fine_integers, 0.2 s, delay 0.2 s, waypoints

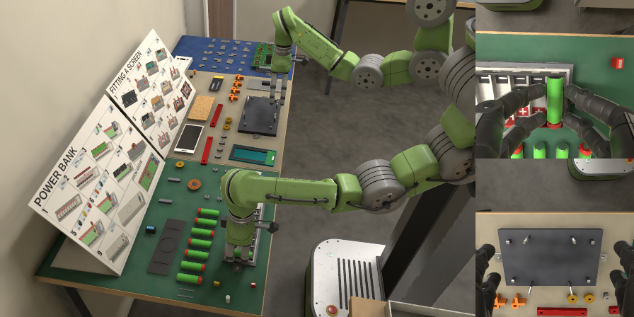R 446 -335 138, 0 0 -100, 0 100 0, 126, tips 18 -74 147, 18 74 147, -18 74 147, -18 -74 147. L 497 284 35, 1 0 -100, 2 100 0, 19, tips 19 17 147, 18 -18 147, -18 -17 147, -18 17 147. Base. Camera 433 826 899, 10 -71 -69, -99 -15 1
44648,-33455,13810,-7,-31399,4,12610,1842,-7385,14667,1842,7367,14673,-1842,7366,14673,-1842,-7366,14673,49671,28449,3497,389,31358,15,1897,1851,1739,14670,1842,-1759,14662,-1842,-1746,14669,-1842,1706,14689,0,0,0

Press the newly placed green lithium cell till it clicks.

44659,-33436,13813,-6,-31408,6,12610,1842,-7381,14669,1842,7362,14675,-1842,7362,14675,-1842,-7362,14675,49668,28429,3819,403,31423,42,2088,1851,1875,14667,1842,-1916,14657,-1842,-1902,14664,-1842,1873,14688,-31,76,0
